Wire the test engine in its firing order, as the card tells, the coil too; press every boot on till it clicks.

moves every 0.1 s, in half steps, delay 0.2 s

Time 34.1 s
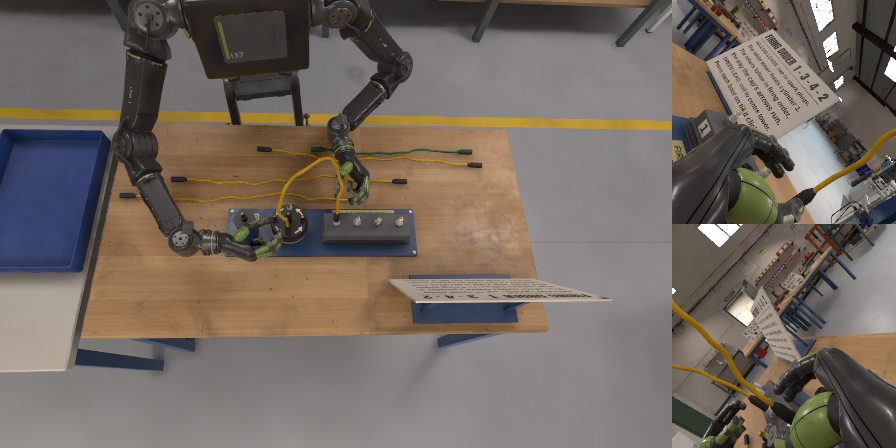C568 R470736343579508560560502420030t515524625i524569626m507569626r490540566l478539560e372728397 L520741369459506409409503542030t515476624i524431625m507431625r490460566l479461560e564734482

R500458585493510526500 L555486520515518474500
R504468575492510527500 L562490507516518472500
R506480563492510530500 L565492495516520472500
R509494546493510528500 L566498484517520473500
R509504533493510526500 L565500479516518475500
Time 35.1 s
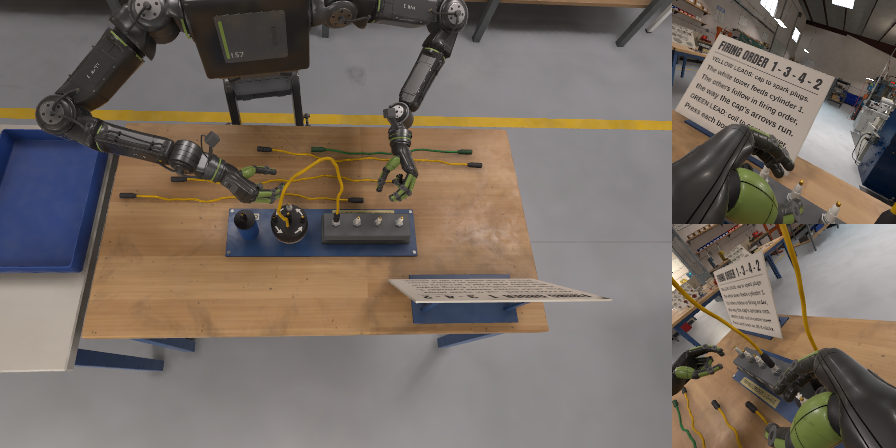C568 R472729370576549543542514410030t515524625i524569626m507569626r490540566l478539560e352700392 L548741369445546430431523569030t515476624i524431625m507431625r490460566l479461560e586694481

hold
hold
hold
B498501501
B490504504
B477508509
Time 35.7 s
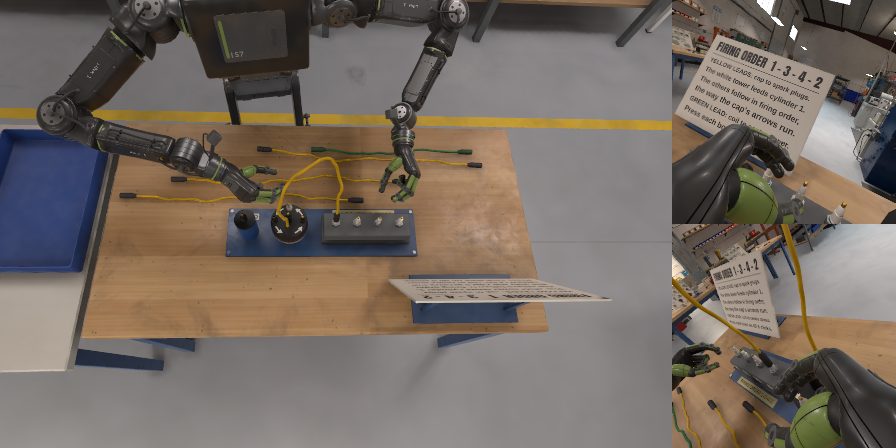C568 R472729370576549542541514410030t515524625i524569626m507569626r490540566l478539560e352700393 L548741369446547430431523569030t515476624i524431625m507431625r490460566l479461560e586694482

B464512514
B453515518
B446518521
B444519522
B445518521
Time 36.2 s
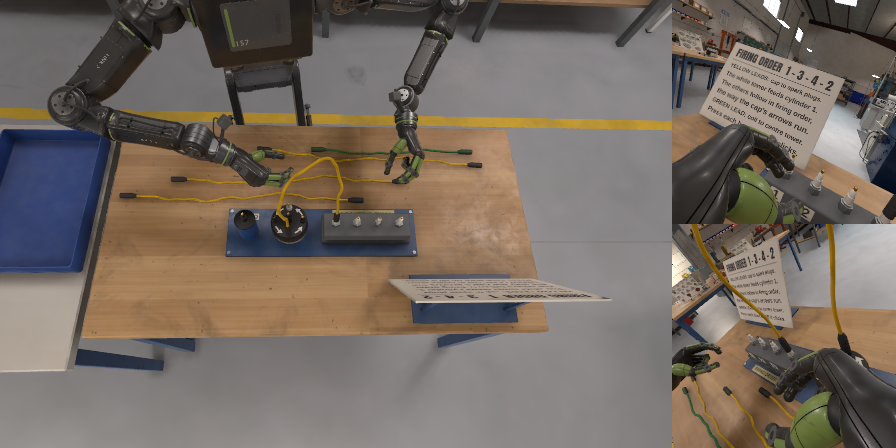C568 R479729389574549546546514412030t515524625i524569626m507569626r490540566l478539560e359700409 L555741392449547428428524566030t515476624i524431625m507431625r490460566l479461560e588693511

B450516519
B457514517
B468511513
B482506507
hold
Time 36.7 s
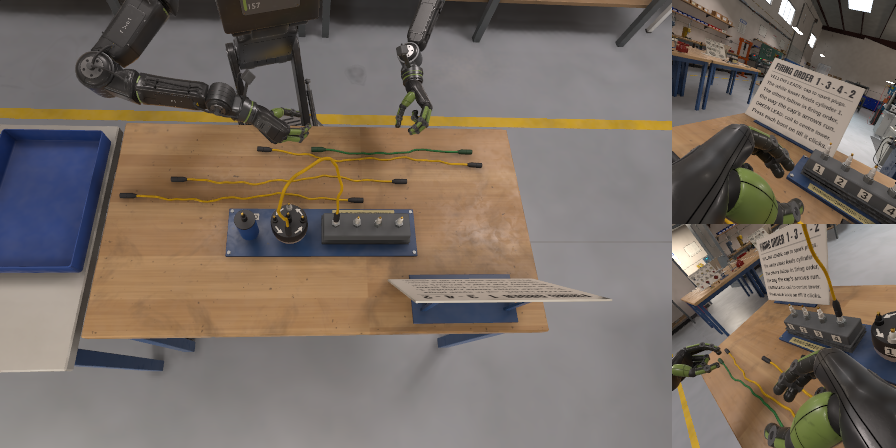C568 R489728420570549551552514415030t515524625i524569626m507569626r490540566l478539560e367700429 L564741429455547424424524560030t515476624i524431625m507431625r490460566l479461560e588694546

hold
hold
hold
hold
hold
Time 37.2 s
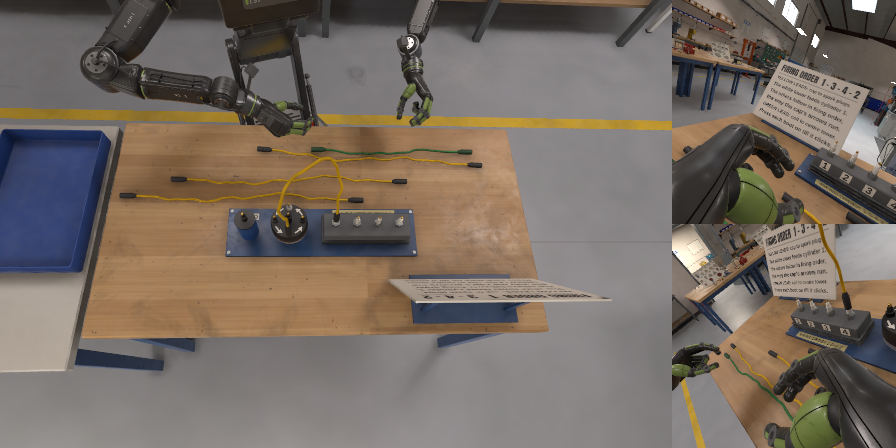C568 R489729421570549552552514416030t515524625i524569626m507569626r490540566l478539560e367700429 L564741431455547424423523560030t515476624i524431625m507431625r490460566l479461560e588694548

hold
R498500499
hold
hold
R500502504498502503500 L508498498502502497500
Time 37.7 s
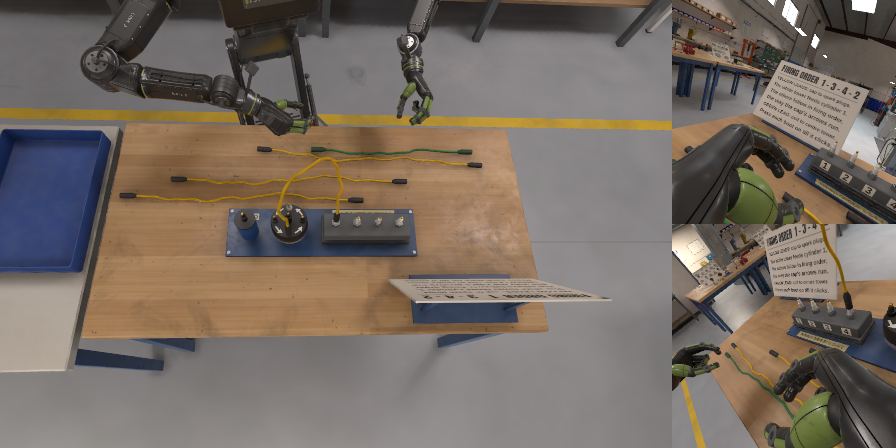C568 R490729422570549552552514416030t515524625i524569626m507569626r490540566l478539560e367700430 L565741432455547424423523560030t515476624i524431625m507431625r490460566l479461560e588694548

R502508508495504509500 L521500496505506491500
R507516508491506516500 L538504489511512485500
R509522508490510522500 L554508482515516481500
R514528508489512524500 L565512479519518479500
R515530506488512525500 L564512481520518477500
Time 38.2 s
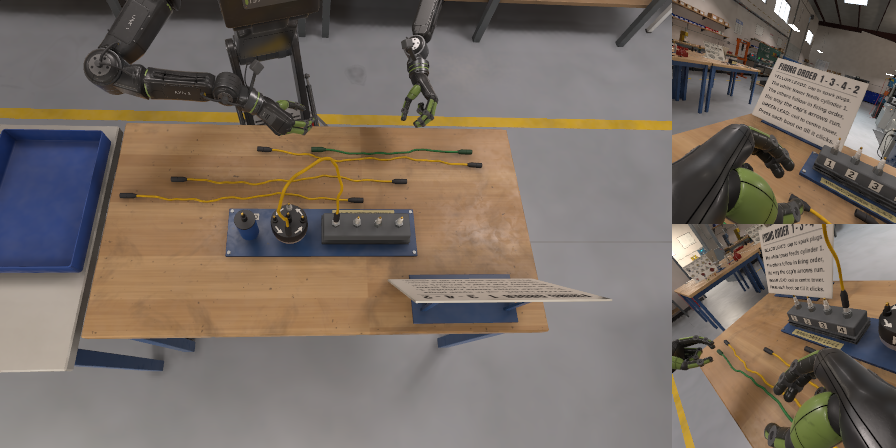C568 R491732423567558547548515413030t515524625i524569626m507569626r490540566l478539560e371703428 L571742430455555430429526566030t515476624i524431625m507431625r490460566l479461560e589692546

R511526504490510522500 L552508485514514478500
R509520505492508518500 L542506491512512484500
R506518506493506517500 L534508496511510485500
R509520505492508518500 L541506496512512482500
R512528507489510524500 L550512493517516478500
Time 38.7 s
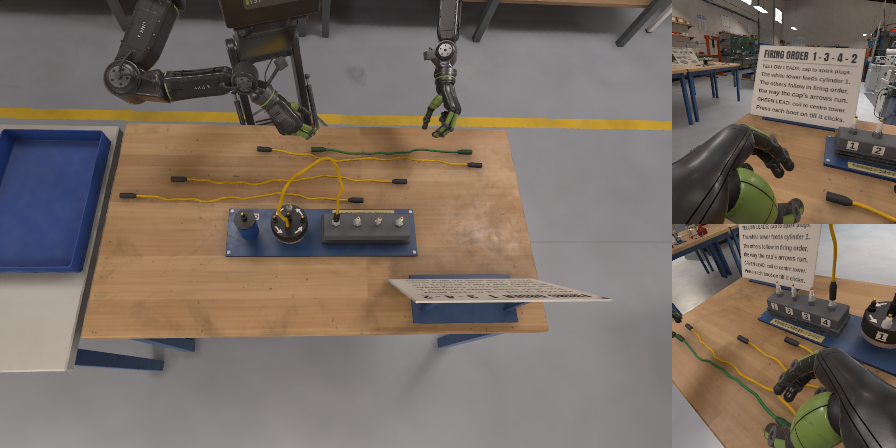C568 R494740424557574535536516408030t515524625i524569626m507569626r490540566l478539560e381707425 L586747425457572446445527579030t515476624i524431625m507431625r490460566l479461560e591689540

R514532508487510527500e565504482 L556514495518516476500
R515530506487512527500e569502484 L557518497518516476500
R514528508488512525500e573502488 L552518502519518474500
R513528510490512526500 L548516504519518474500
R513528510489512528500 L545518505520518477500
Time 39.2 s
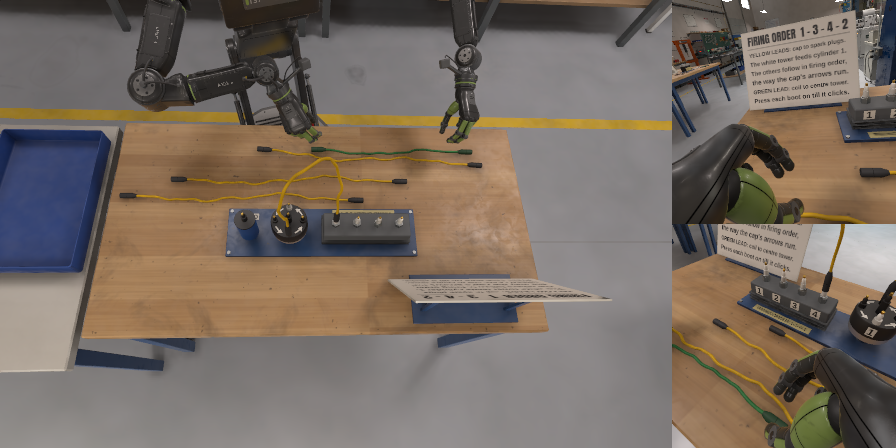C568 R498749425541588522523513404030t515524625i524569626m507569626r490540566l478539560e398708421 L601752424466587464463523590030t515476624i524431625m507431625r490460566l479461560e592688531

R514528508487512527500 L543518506520518477500
R512528507487510527500 L538518505519518474500
R510528506489510528500 L531520506519518474500
R509528505490512526500 L523520504518518476500
R508526507488512525500 L517520503517518478500
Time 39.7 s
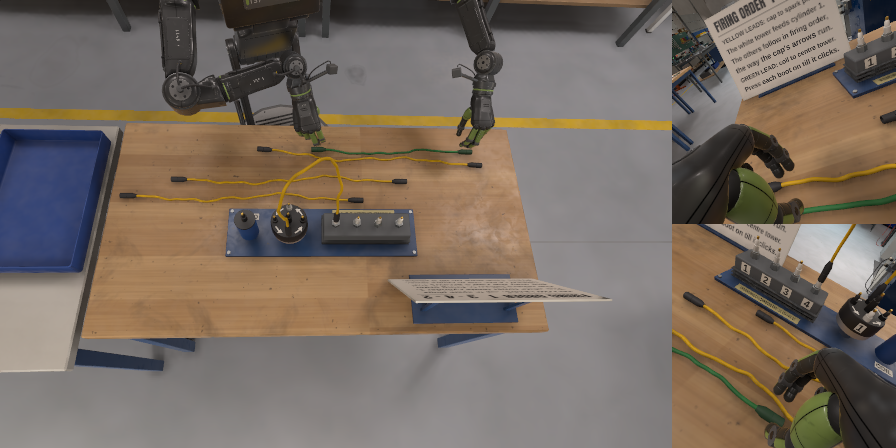C568 R501758426519598509510507401030t515524625i524569626m507569626r490540566l478539560e418710421 L614759426483598486485512598030t515476624i524431625m507431625r490460566l479461560e591690522

R504520505491508520500 L510516503513514480500
R501512503493506512500 L502510501511510485500
R498506503496504507500 L497502501
R498502503498500503500 L497498501502502497500
hold
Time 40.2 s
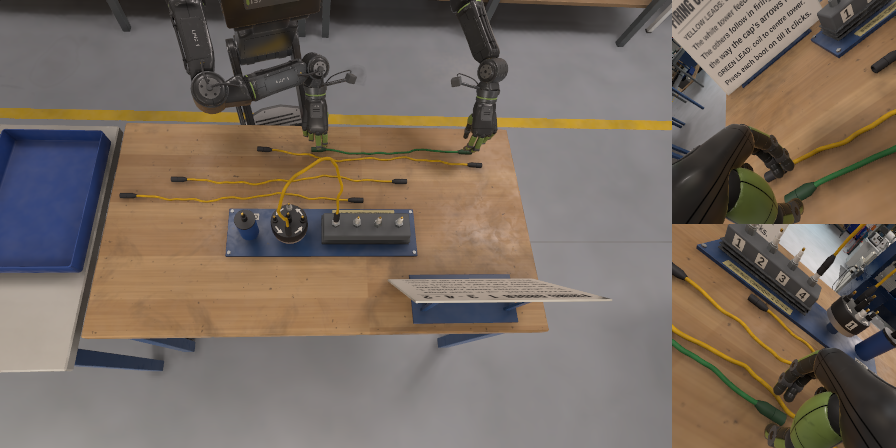C568 R502764426501600500501500400030t515524625i524569626m507569626r490540566l478539560e429711424 L618764427499600500499500600030t515476624i524431625m507431625r490460566l479461560e591691517

hold
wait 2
L495498502
hold
L495496502
hold
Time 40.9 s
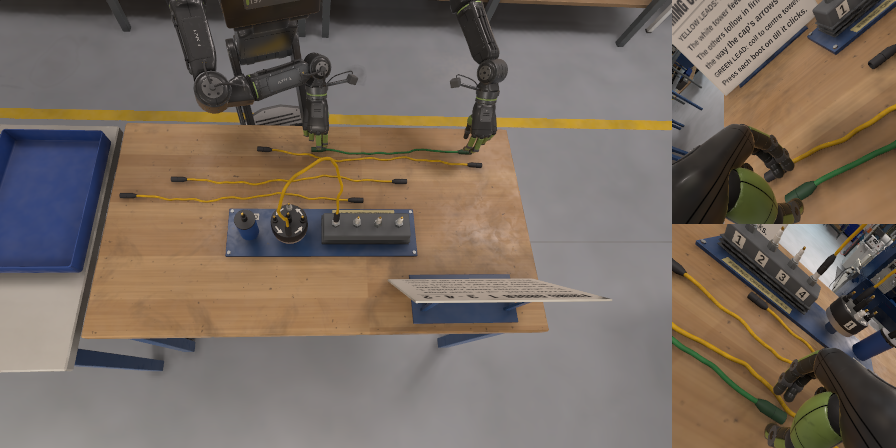C568 R502764426500600500501500400030t515524625i524569626m507569626r490540566l478539560e430711424 L618764427500600500499500600030t515476624i524431625m507431625r490460566l479461560e591691517

L496496503
hold
R498498499t500502500i500498500m500499500 L497498501t500499500
R497504496t501510498i499495499m499495499r500500499l500500499 L498504499t500491498i500503500m499504499r500500499l500500499
R498512492t500502500i500498500m500498500r500500501l501500500 L498514499t500499500i500500501m500501500r499500500l500499500
R498520487t501512497i499494498m500494498r500500499l501500499e498500499 L499524497t501489497i499505499m500505498r500500499l500500499
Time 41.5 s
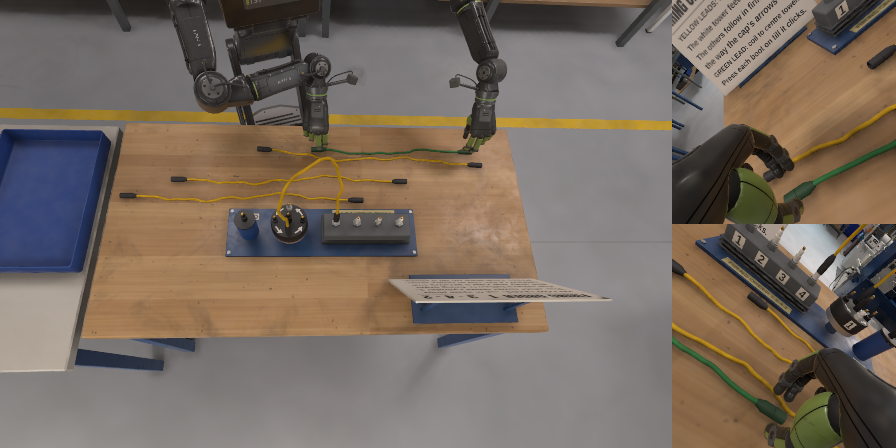C568 R502764426500600500501500400028t515525625i524568626m507569626r490540566l478539560e430711424 L618764427500600500499500600029t515475624i524431625m507431625r490460566l479461560e591691516

R498526487t500499500i501500500m500499500r500500501l500500501 L500530496t500501500i500501499m500500501r500500501l500500501
R498526492t501508498i500496499m500495499r500500499l500500499 L497530496t500503501i500501500m500500501l500501500
R499524497501498498500t499495502i500502501m500501501r500500501l500500501 L498524499l501500500
R497518501 L497518501l501500500
R496516503500500500500t499494501i500502501 L497514501
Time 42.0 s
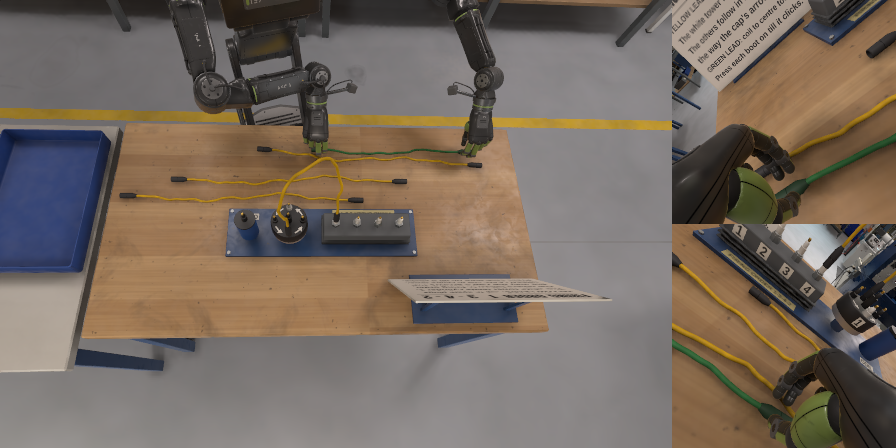C568 R502771423500600500501500400013t516535623i524563624m506562624r490540565l479539559e429713425 L618772426500600500499500600023t515471624i524434625m506433625r490460566l479461560e589695513

R499510502 L496508503
R499506502 L496504503
Rm500501500 L497500501
hold
hold
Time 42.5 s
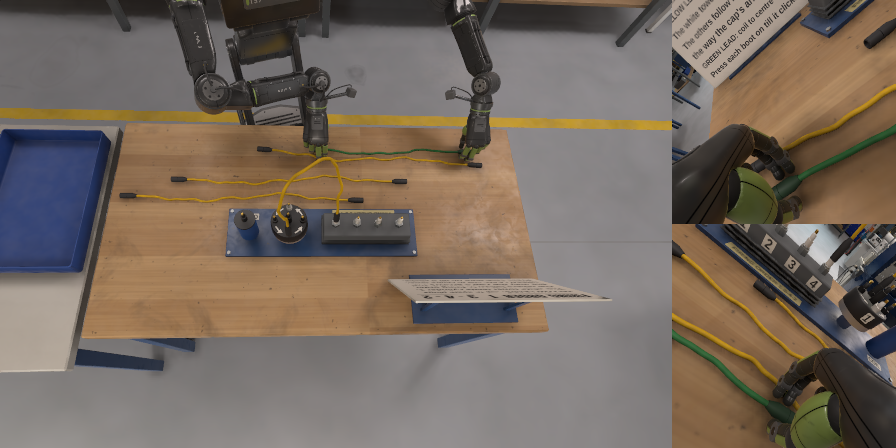C568 R502774423500600500502500400021t515528624i523565626m506564625r490540566l479539560e429715426 L618775426500600500499500600024t515473624i523434625m506433626r490460567l479461560e589697512

Rt500504501i500494500m500496501 Lt500495500i500505500m500506500
hold
Rt500505500i500494500m500495500 Lt500494500i500505500m500506500
Rt500507500i500494500m500494500 Lt500495500i500505500m500506500
Rt500504499i500498499m500498499 Lt500494500i500505500m500506500
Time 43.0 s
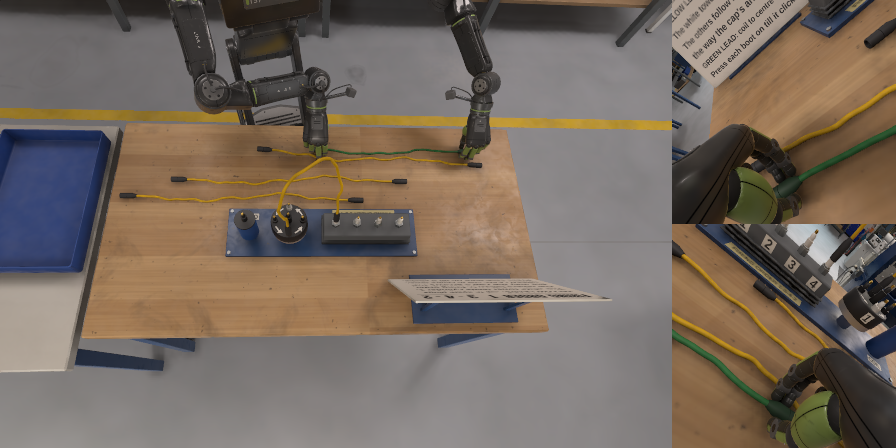C568 R502774423500600500502500400014t515531625i524560626m506561626r490540566l479539560e429714426 L618775426500600500499500600016t515470625i524439625m506439626r490460567l479461560e589697512

Rt501510497i499496498m500496498r500500499l500500499 Lt500499499i500506500m500500499
Rt502517494i499493497m499494496r500500497l501500497 Lt500493498i500502499m500503498r500500499
Rt502520493i498492497m499492496 Lt501486496i499504498m499507497r500499498l500500498
Rr500500497l501500497 Lt501480494i498506497m499510496r500500497l500500497
Ri498491497m500492497r500500497 Lt502479493i498508497r500500497
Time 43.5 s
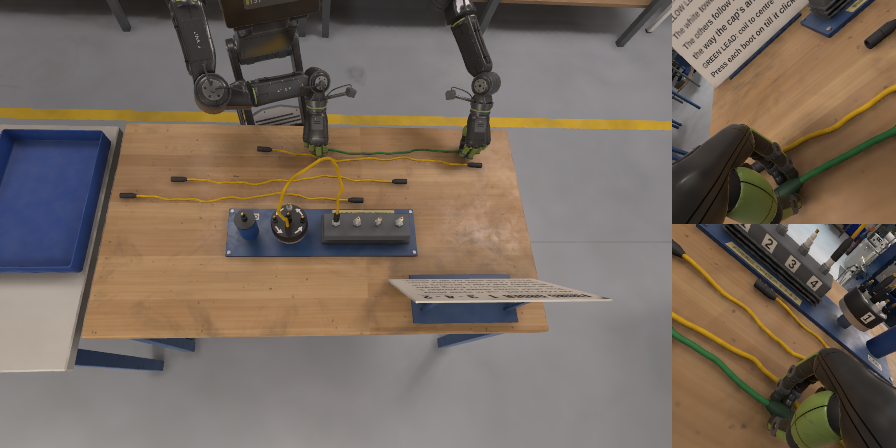C568 R502774423500600500502500400011t515533625i524558625m506559625r490540564l479539557e429715426 L618775426500600500499500600012t515469625i524442625m506442626r490460566l479461559e589697512

Rr500500497l500500498 Lr500500497l501500497
Rr500500497l500500498 Lr500500497
Lt501481494r500500497l501499498
Rr500501497l500501498 Lr500500497l500500498
hold
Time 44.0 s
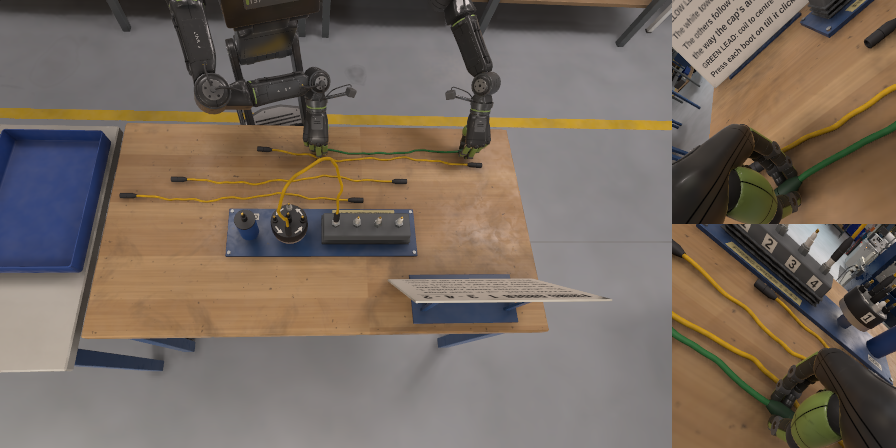C568 R502774423500600500502500400011t515533625i523558625m507559625r490540560l479539554e429715426 L618775426500600500499500600011t516468625i523442625m506442626r490460561l479461555e589697512

Lr500499497l500500498
Rt501518494r500501498l500501498
R498498499 L497498501497500501500
R497490496501500494500 L498488499495498504500r499499499l500499499
R495478493501500487500r499502499l500501500 L498476495494494510500
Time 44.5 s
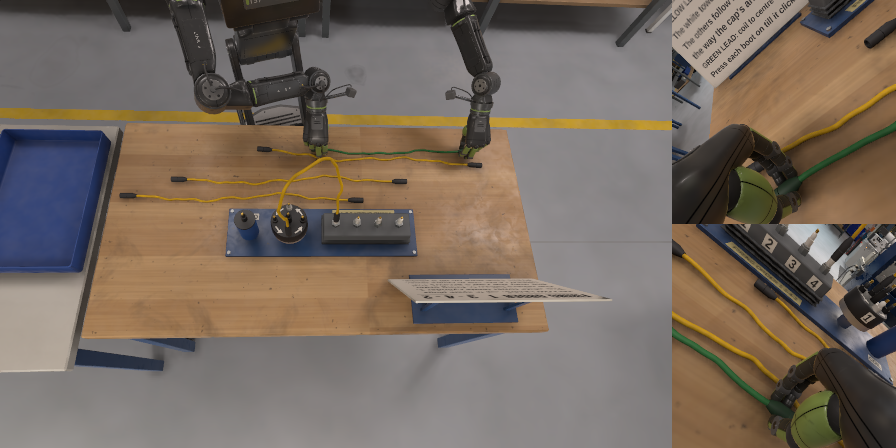C568 R502774423500600500502500400011t515533625i523558625m507559625r490542556l478541551e429715426 L618775426500600500499500600011t515468625i523442625m506442626r491459557l479461552e589697512

R492460482499500477500 L498458487492490518500
R491448472500500468500e443482479 L499444477487488523500r500499499l500499499
R489444457501500462500e431478480 L499438465485488526500
R491446447501500462500 L495440456486488529500
R490446437501500462500 L494444449486486529500
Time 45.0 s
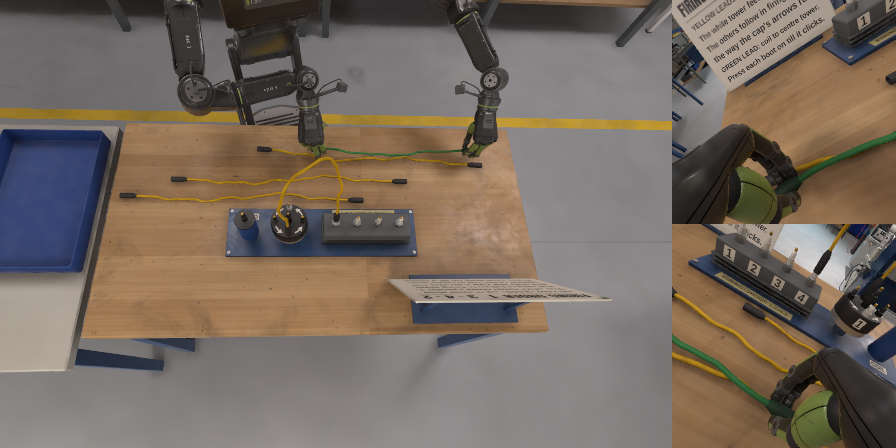C568 R502764417524597501502500400011t515533625i523558625m507560625r490543556l478542551e415711422 L618765420483598490490508599011t515468625i523442625m506442626r490458556l478459551e588697510

R489450434502502460500 L493446443484486528500
R486454435502502460500 L488448443483486530500
R482456435499500461500e430492507 L480452445485486531500
R474458435499500461500e430492511 L469454446486486529500
R467460436500500459500e431498516 L456456448485486526500
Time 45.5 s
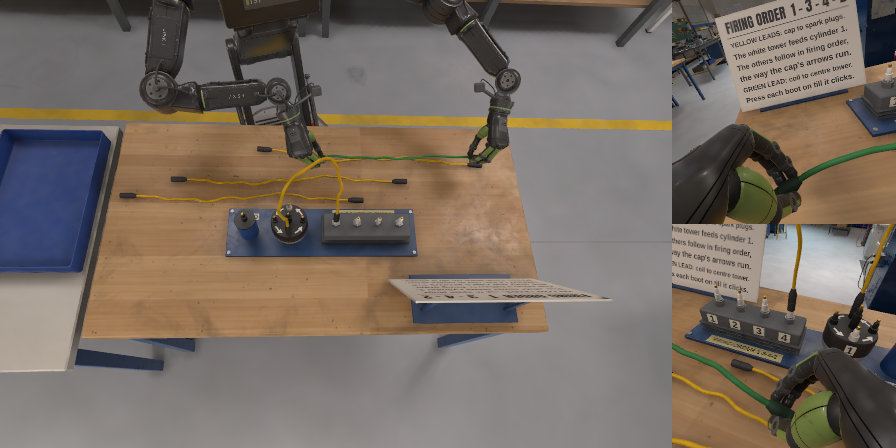C568 R500750399557582501502500400011t515533625i523558625m507560625r490543556l478542551e395709421 L615751404458587474473516595011t515468625i523442625m506442626r490458556l478459551e584697497

R457466442501502462500e430502523 L440458448484484528500e503502506
R451466445501502462500e434504527 L428464453484486528500e506502515
R446470449498502462500e438506529 L414466457485486526500
R441476453499502465500 L406472459488488525500
R437478460500502468500 L400476465488488525500
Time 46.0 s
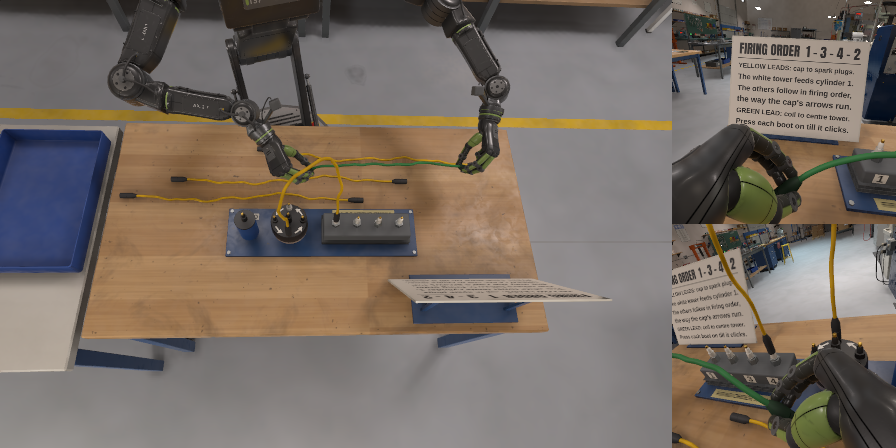C568 R490740382582557500501500400011t515533625i523558626m507560625r490543556l478542551e376709428 L598740389443569456456519588011t515468625i523442625m506442626r490458556l478459551e585698500

R437480465499502469500 L399476468487490523500
R437484469499502469500 L396480474488490521500
R436486471500504472500 L393484474489490519500
R436488475500506475500 L394484477489492519500
R437488478499506477500 L393486479489492519500
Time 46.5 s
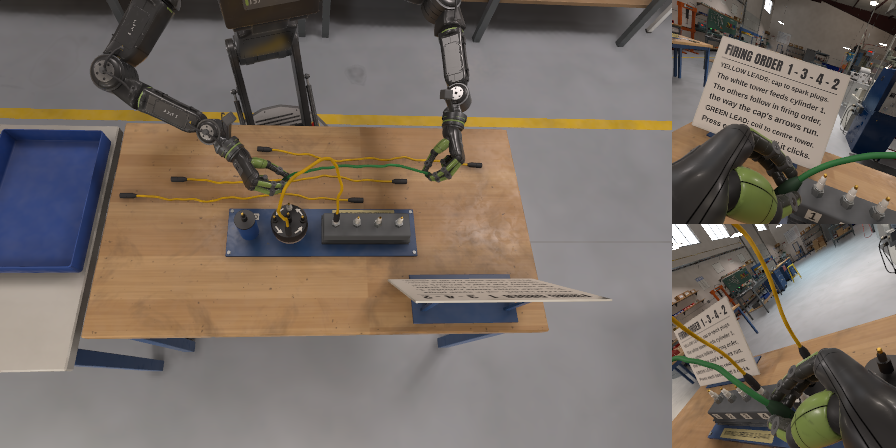C568 R473735373595532498499499400011t515533625i523558625m507560625r490543556l478542551e364713438 L570734380435551444444517581011t515468625i523442625m506442626r490458556l478459551e585699501

R437490481499506477500 L392486481490492517500
R436492483498508478500 L391488482492492518500
R437492485498512478500 L391490485492492518500
R439492486499516481500 L390492487491492516500
R440492489497518485500 L390492487490492517500
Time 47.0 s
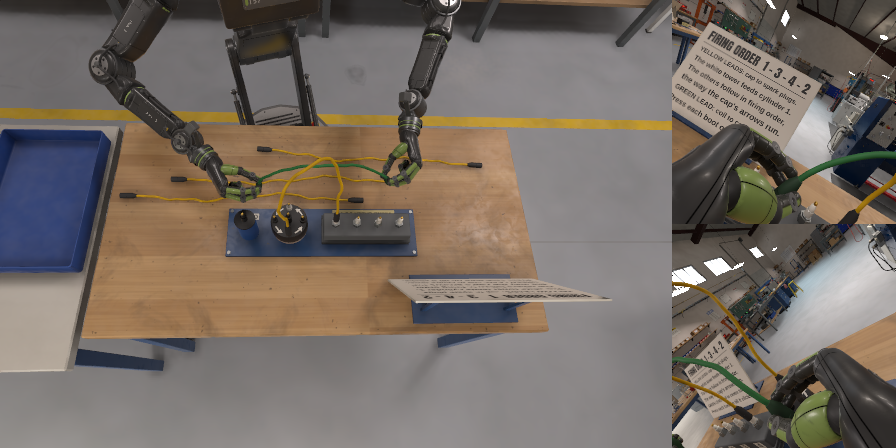C568 R456732367599512491491499400011t515533625i523558625m507560625r490543556l478542551e359721450 L540731374432534435435513575011t515468625i523442625m506442626r490458556l478459551e582696492

R439490491498522487500 L392494488491490520500
R440492492499528490500 L392494488489488524500t500481494r500499500
R441492495499532493500 L391496490486488524500e435566457
R443492496500532496500 L396498492486488524500e427570462
R448492498499532497500 L406498496489488524500
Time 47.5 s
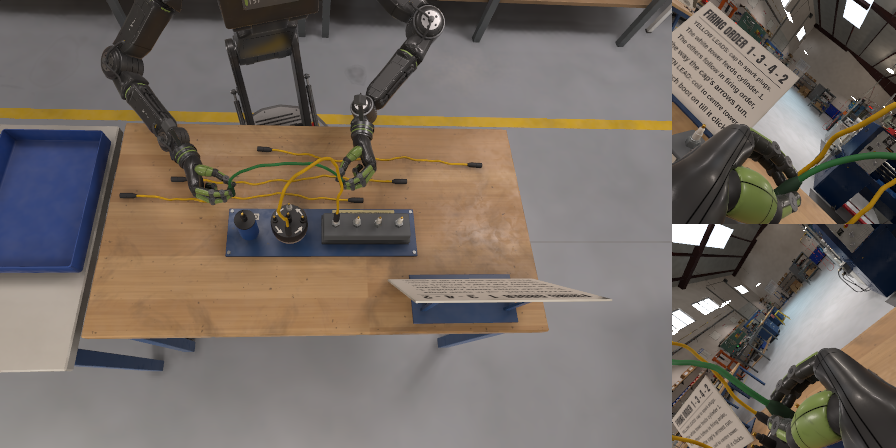C568 R439730363595501469469500405011t515533625i523558625m507560625r490543556l478542551e359732465 L510729370434514426426506567011t515468625i523442625m506442626r490457556l478459551e569707479

R463496500499524497500 L429498499490492517500
R478496502498516499500 L456498501493494512500
R492496502 L481498501
R501498503500502500500
hold
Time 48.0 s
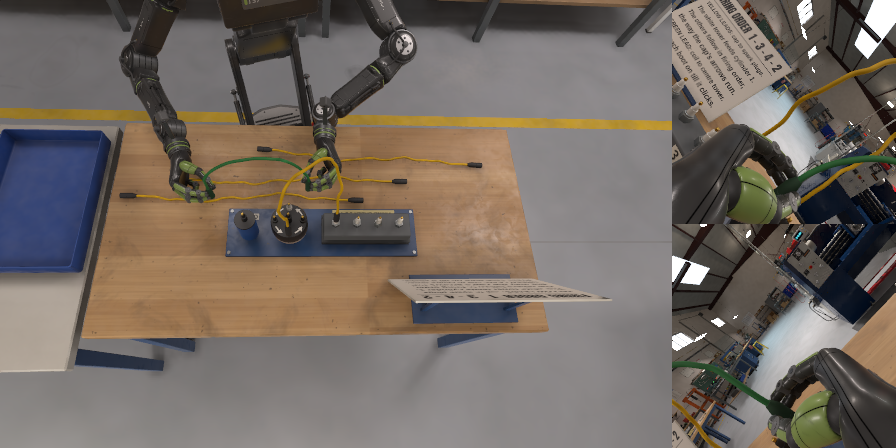C568 R429729362587500451451500413011t514533625i523558625m507560625r490543556l478542551e365740474 L493728369439500421421499561011t515468625i523442625m506442626r490457556l478459551e556717473

hold
hold
hold
R503496504e497498496 L505498503
R504494505e497498496
Re499500497
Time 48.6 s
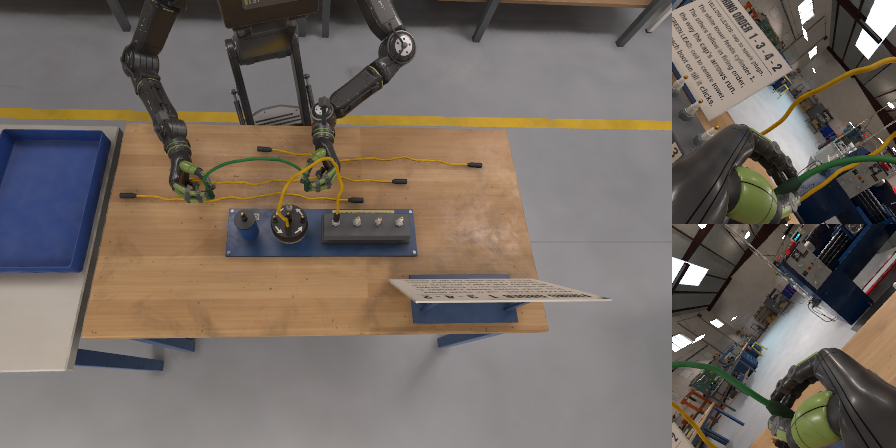C568 R429729362587500451451500413011t514533625i523558625m507560625r490543556l478542551e365740473 L494729369439500421421500561011t515468625i523442625m506442626r490457556l478459551e556717473

hold
L503498504
hold
R507498499 L498498499
R516498495499500502500 L491498492499500497500
R529498489498500503500 L481498480498500495500
R546498480497500505500 L470500467497502494500
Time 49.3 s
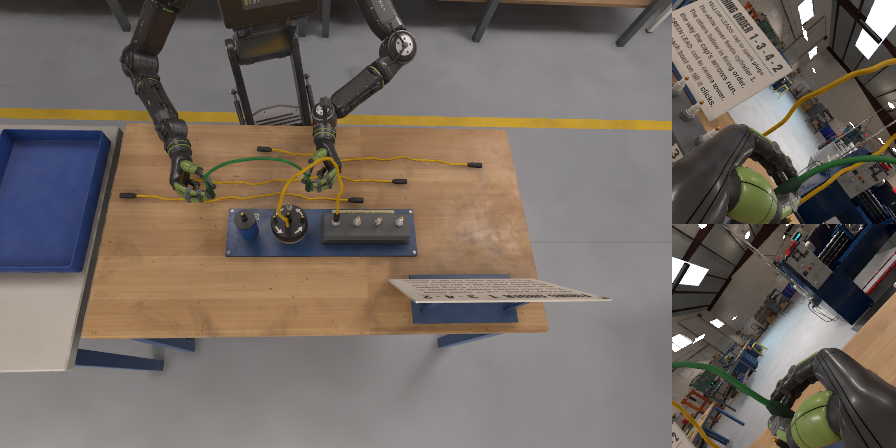C568 R431729362587500451451500413011t514533625i523558625m507560625r490543556l478542551e366740472 L493729369439500421421500561011t515468625i523442625m506442626r490457556l478459551e555717473

R556500474497500505500 L462502461496502491500e453494465
R559502473498500503500 L462504461498500492500e451492465
R551502478498500503500 L469502465498500495500
R539502483 L474504472
R529502489 L481504480
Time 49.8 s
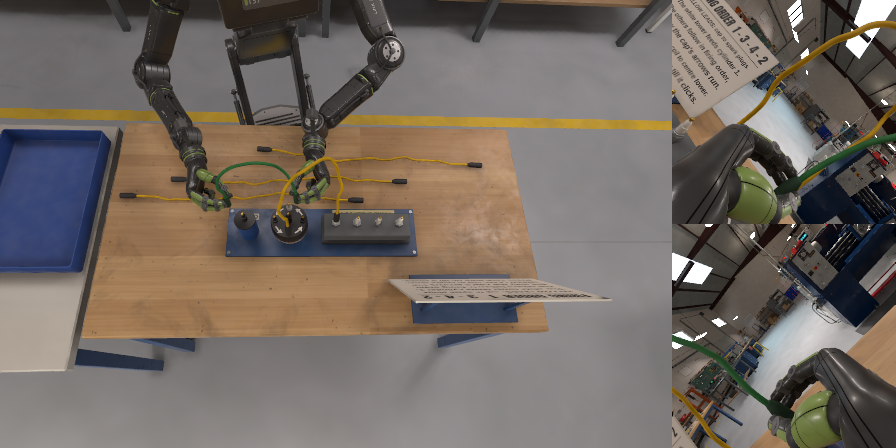C568 R444730355587502451451497413011t515533625i523558625m507560625r490543556l478542551e377744464 L485730359438502422422507562011t515468625i523442625m506442626r490457556l478459551e543716465

R519504495 L488506489
R510508499 L496508495
R504510500 L500510500
R502510501 L502510501
R501510503 L501510503
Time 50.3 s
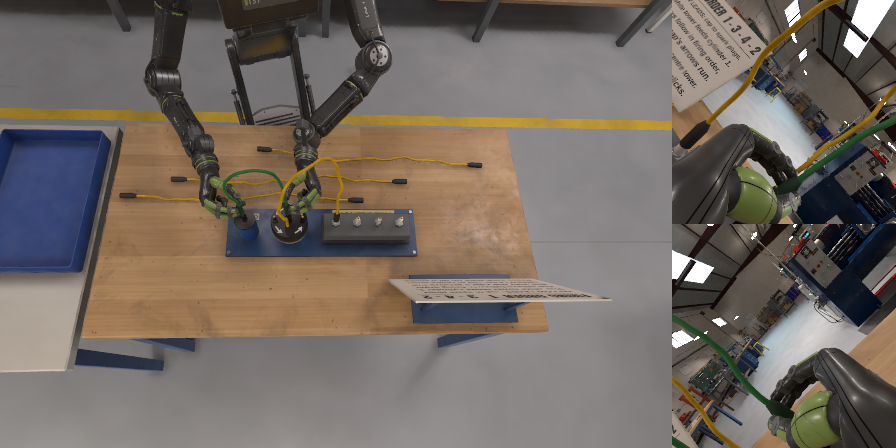C568 R449732352587503451452496413011t515533625i523558625m507560625r490543556l478542551e382745462 L481732354438503422422507562011t515468625i523442625m506442626r490457556l478459551e538717463

R501508503 L501508503
R501506503 L501506503
R501504503
Lt501481494i499509497m500508497l500499500
hold
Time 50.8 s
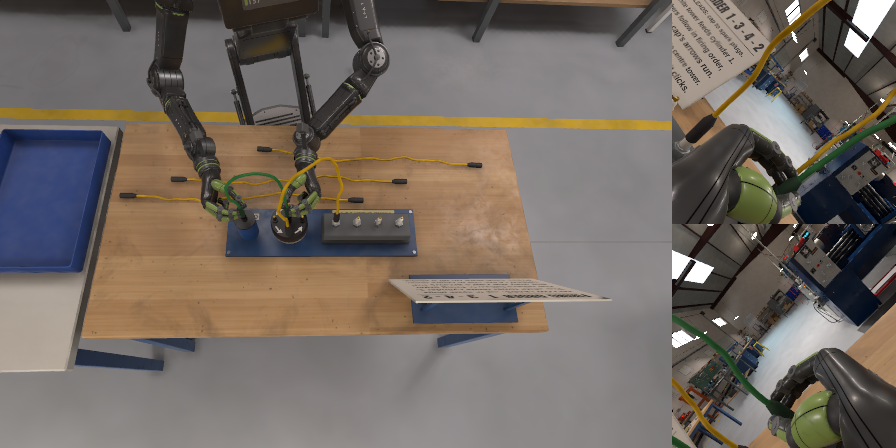C568 R449735352587503451452496413011t515533625i523558625m507560625r490543556l478542551e384746463 L481735354438503422422507562011t515468625i523442625m506442626r490457556l478459551e536718463

hold
hold
hold
hold
hold
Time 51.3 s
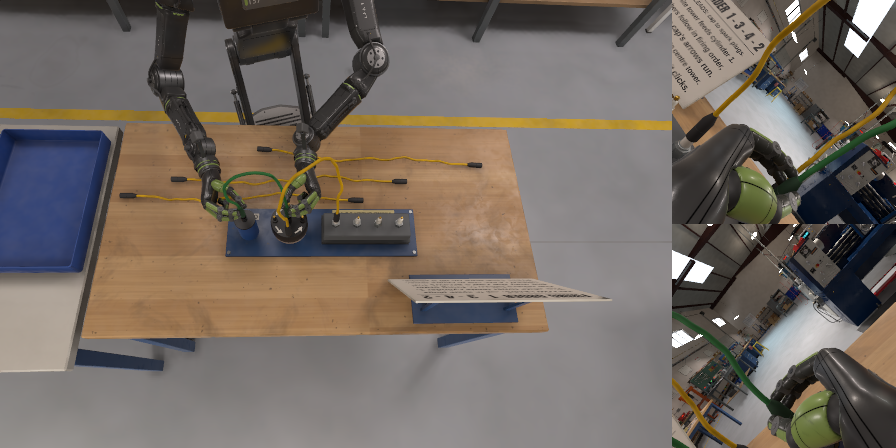C568 R449735352587503451451496413011t515533625i523558626m507559625r490543556l478542551e384746463 L481735354438503422422507562011t515467625i524442625m507441626r490457556l478458551e536718463

hold
R501502503501500498500t501521493i499489496m499490496 L500502504503500504500t502478492i498510496m499511495
R503506504504502497500t502528488i498485494m499487493 L500508504505500507500t503470488i497514494m499515493
R503510504t502529488m499486493 L500512504507500508500t504469487i497515494
R503514504503500499500t502530487 L498514503505500507500
R501518503m498485493 L498516503
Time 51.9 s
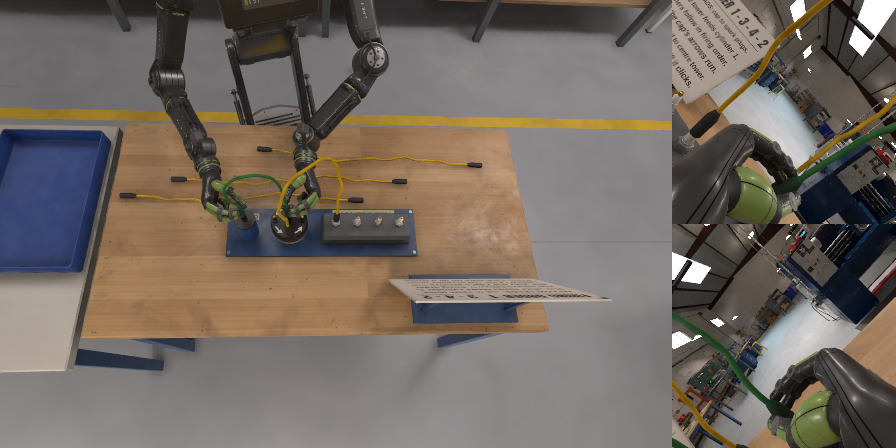C568 R449736352587502451451498413010t515534624i525558625m507559625r490543556l478542551e385747464 L481737354438502422422502562010t515467625i524443625m508441626r490457556l478458551e536719463

R503520502 L496520503
R503524502 L496520503503500499500i496515493m497516492
R503526504503500502500 L496522503
L495522504
R503524504t501528488
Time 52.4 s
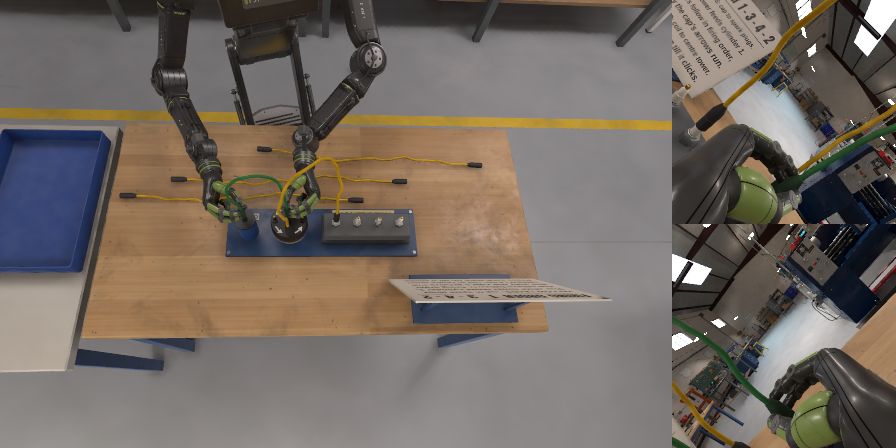C568 R449738352587501451451498413010t516534624i525559626m505560626r490543556l478542551e386747464 L480738354438501421421501562010t517466624i525441625m508440627r490457556l478458551e534720463

L497518505
R500518504 L499516506t502472488i496517493m498517491
R499520502 L500516504
R498520499 L501518503
R501520498 L500518500
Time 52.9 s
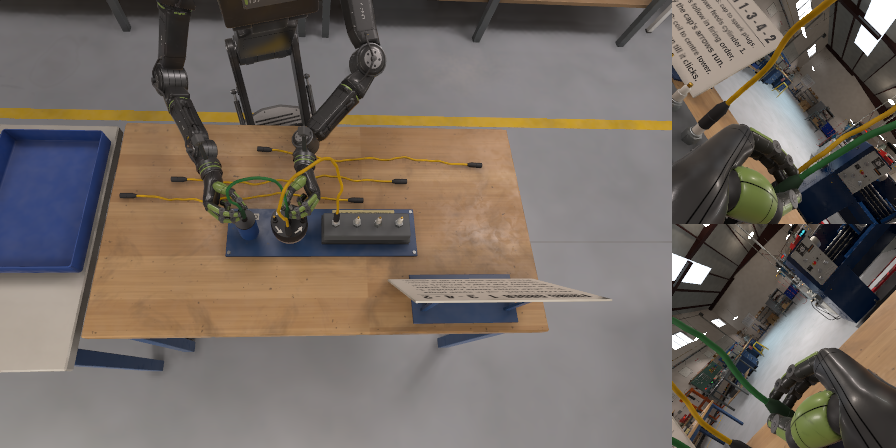C568 R449739352587501451451498413010t516534624i525559626m505560626r490543556l478542551e386747464 L480739354438502421421501562010t517466624i525441625m508440626r490457556l478458551e534721464

R502522497 L498520499
R504522497t499528488i495484493 L497520498e494498499
R505524498 L496520500
R506524501 L495522502
R505526503t503530487i497484494m500485493 L494522503504502500500
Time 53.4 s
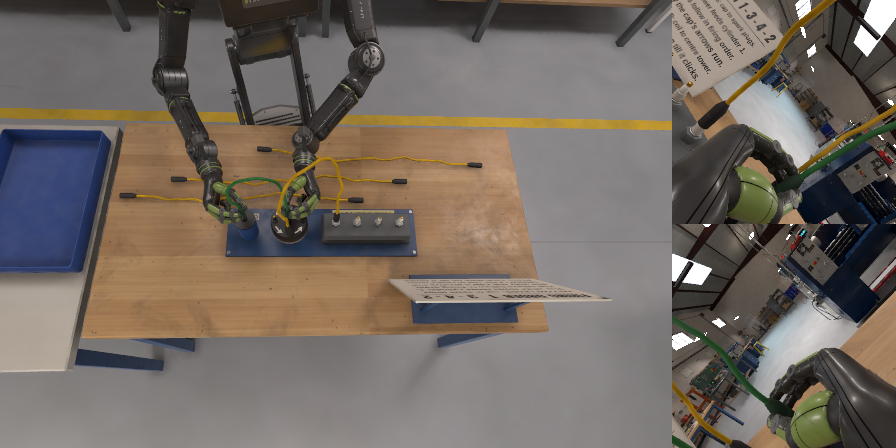C568 R449739352587501451451497413010t516534624i524559626m505560626r490543556l478542551e387747464 L480739354438501421421501562010t517466624i525441625m508440626r490457556l478458551e533720463

R504526505 L494522503t501471487i495515494
R503528504 L495524504
R502526501
R500526500 L499524502
hold
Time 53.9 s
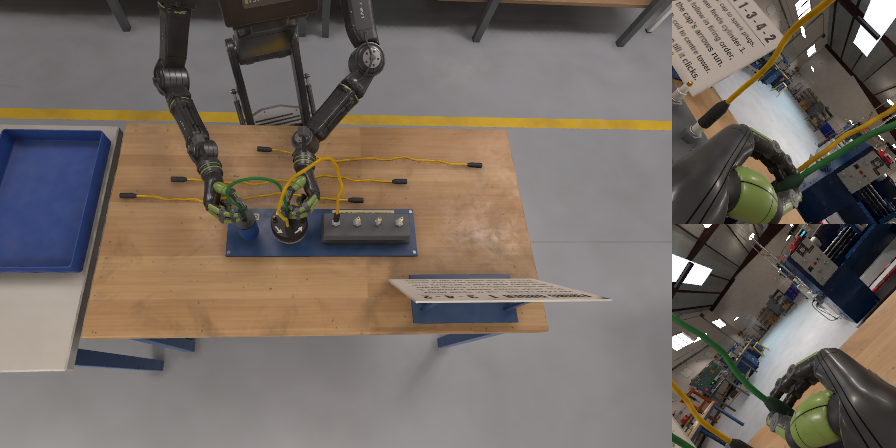C568 R449739352587501451451497413010t518535624i525560626m505560626r490543556l478542551e387748464 L480739354438501421421501562010t518465624i524440626m508440626r490457556l478458551e533720463

hold
R503516499t500515495i498491497m500492496 L499516502t500485495i499509497m498509496
R503508499t499500500i500499500m500499500 L499508502t499500500i500501500m500501500
R502500501t500498500i500502500m500502500 L499500502t500502500i500498500m500498500
R502492501t500497500i500504500m500504500e485492494 L498492503t500504500i499496500m501496500
R501488503t498494499i500508499m500508499r500499502l500499501 L500488504t499507500i499493499m500493499r500501502l500501501
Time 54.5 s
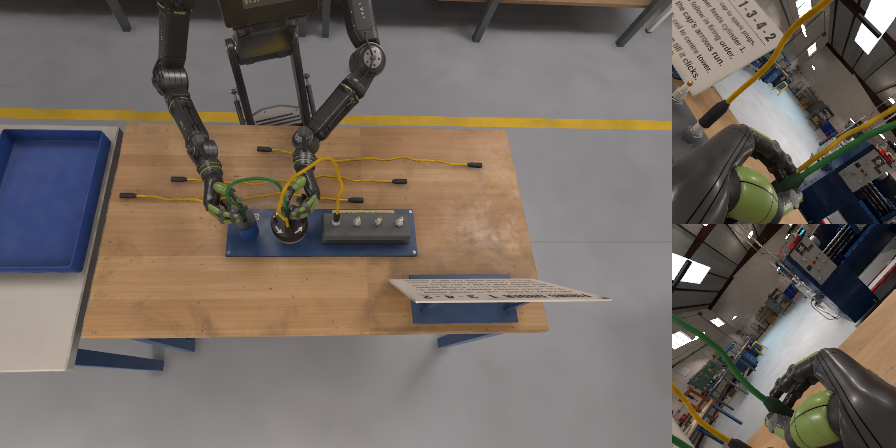C568 R449740352587503451451499413014t519533625i526562627m505562626r490543556l478542551e386747464 L480740354438503422422500562014t518467625i524438626m508438627r490457556l478458551e535720463

Rt497494499i499506499m501505499r501496504l501498505 Lt498506500m499494499r500500504l501503503
R499494506t497495500i498502500r500499505l500499503 Li500498500m498498499r500501504l501502506
Rt498499500i499499500m501499500r500499503l501498503 Lt498501500r500503504l500500504
Rr500501504l501498503 Lr500502504l500500503
Lm500501500r500501505
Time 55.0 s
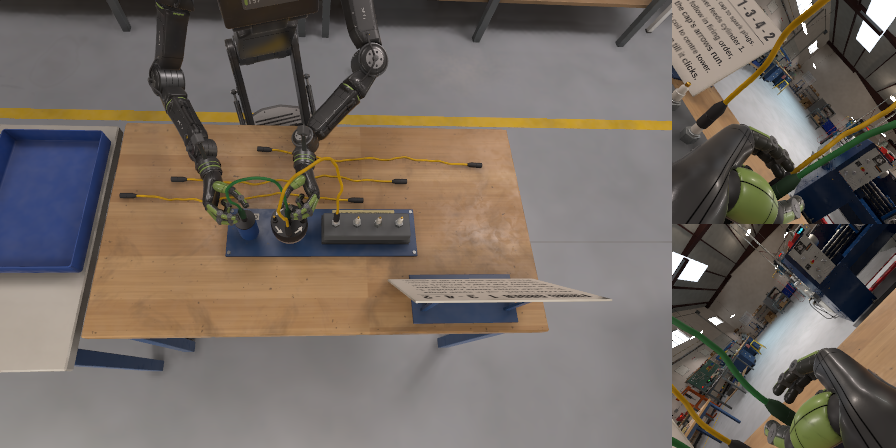C568 R449738352587503451451499413027t516526624i524568626m506568625r490541561l478540555e384746464 L480739355438503422422500562027t516474624i523432626m507432626r490459561l478460556e536720464

Rt500498500i500502500m500502500r500501503 L503498504t499502500i500498500m500498500r500499503l500500502
R493494508r500500502l500500501 L508494511m500498500r500500502l500500502
R483490514l500500501 L514490519
R469484519r500499501 L524484532
R457478524501498503500r500499501l500501501 L535480540500504500500l501501501e557492521
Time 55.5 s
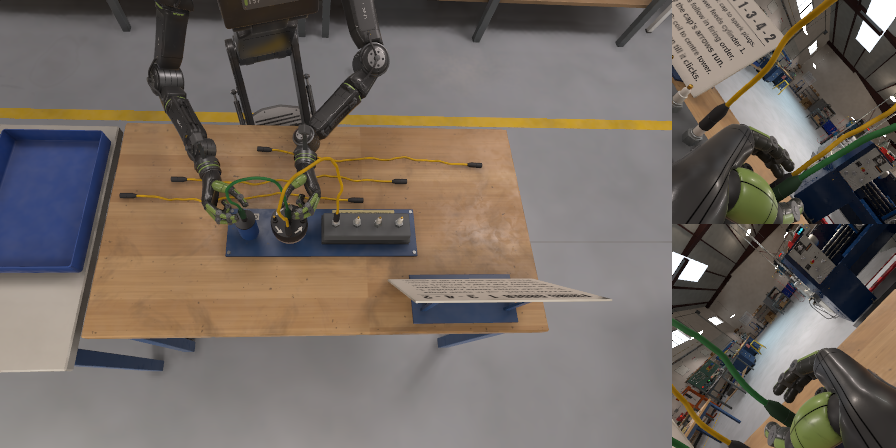C568 R447738353587503451451499413029t515525624i524569626m506569625r490541565l479538558e382746465 L481738356438503422422500562030t515476625i523431626m507431625r490460566l478460559e538720465

R454472520501496510500 L544474541500512500500e571480524
R457468511501494514500 L549470535499520502500
R462468502502490522500 L554470526499530502500
R468472496503488527500 L555472521499536502500
R471478495503490527500 L548480520500534500500
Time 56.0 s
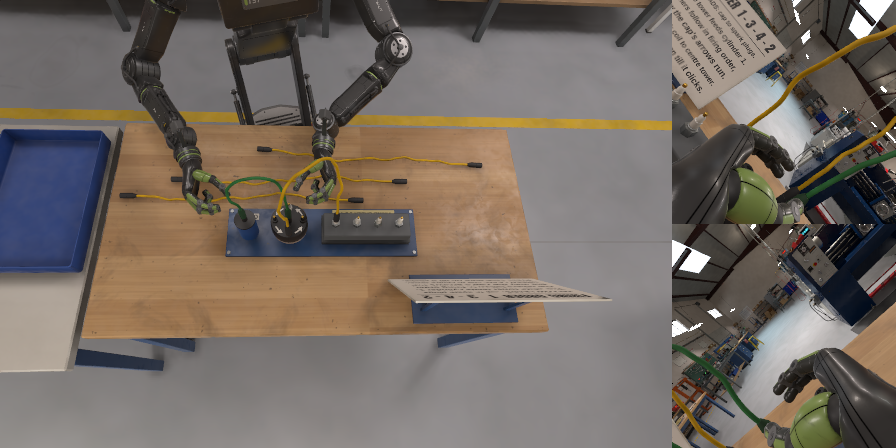C568 R436731357588513455455495411030t515524624i524569626m506569625r490540566l478539559e363734463 L493732365427503431431499573030t515476625i523431626m507431625r490460566l479461560e557715472

R473486499502490524500 L539488520500532500500
R477490501502490522500 L532490520501528498500e504550546
R478494502502492517500 L529496518503520495500e477580549
R483496502501494514500 L531504515504514493500e463578541
R485498503502494513500 L531508515504512493500e468554528
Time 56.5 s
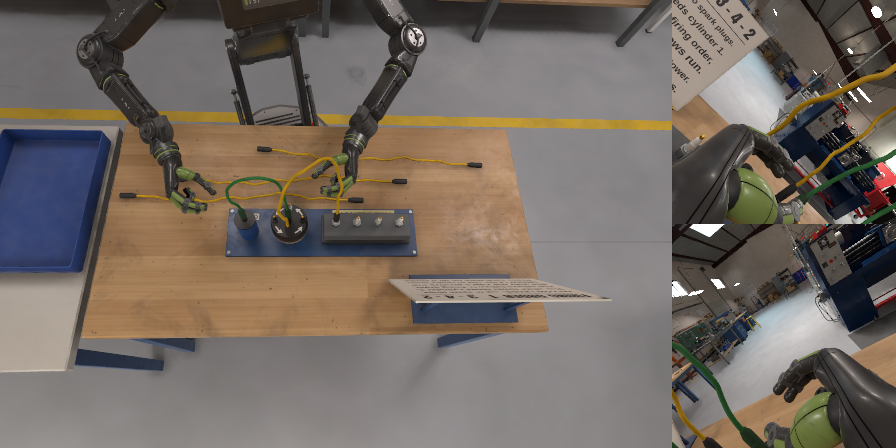C568 R428729356587533463465489407030t515524624i524569626m506569625r490540566l478539559e349714456 L502728371411504454454499589030t515476625i523431626m507430625r490460566l479461560e562722484

R485500503502494513500 L524498518501514494500e485526515
R478502502501492519500 L530500524505514487500
R472508505501490526500 L540506531509514475500
R466512508502488529500 L546508537510512469500
R463518509504488530500 L546512540512506466500
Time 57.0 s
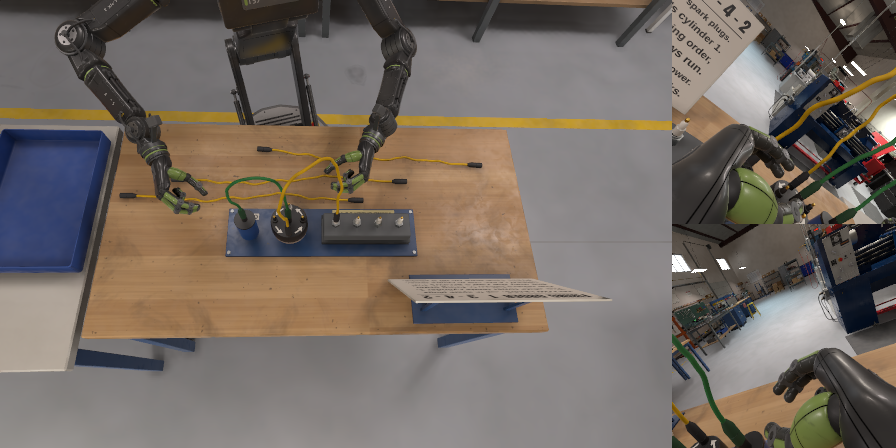C568 R422731356583547470474485405030t515524624i524569626m506569625r490540566l478539559e344700454 L511731376408518466465498594030t515476625i523431626m507430625r490460566l479461560e564726490

R460520510503488531500 L545516543512504463500
R461524512503488531500 L541520546511502465500
R462526515502488529500e497464498 L538522547512502466500
R463526516502488529500e496472500 L537522548513502464500
R464528519503488531500 L536522550512502463500
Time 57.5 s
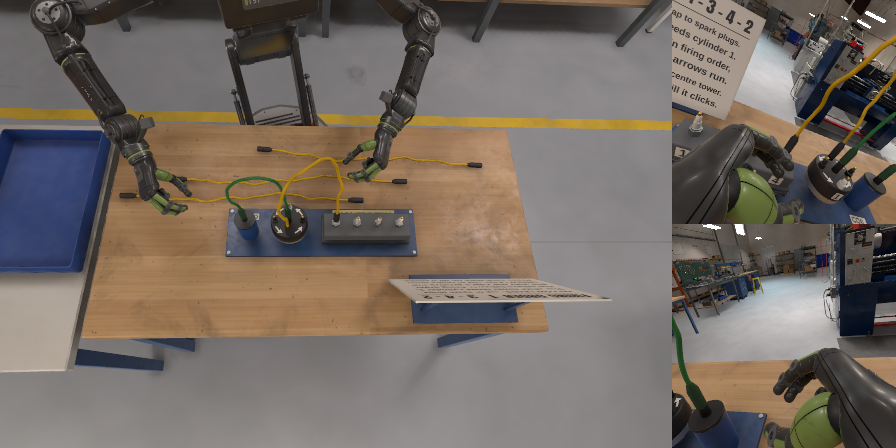C568 R411737358569569480489483402030t515524624i524569626m506569625r490540566l478539559e341684452 L523738388418551473468499595030t515476625i523431626m507430625r490460566l479461560e577714497

R462526518503488531500 L535526552512502463500
R462528522503486531500 L534524554512502463500
R464528523503486531500 L533526555512500463500
R465528522504486530500 L531526554512500463500
R465528522504488530500 L529530555513502464500
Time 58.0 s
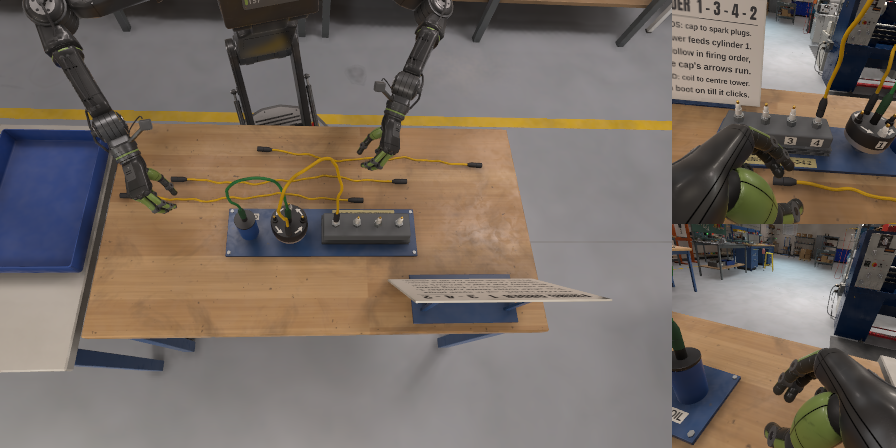C568 R399746364548587489505485401030t515524624i524569626m506569625r490540566l478539559e340681454 L534746402441579480468500595030t515476625i523431626m507430625r490460566l479461560e584707506

R464528523503488531500 L527530554513502464500
R467530525501488531500 L525530553512502466500
R471530523502488529500 L520530550511502465500
R472532521504488530500 L518532546512500463500
R479532518504488530500 L513534537513500464500
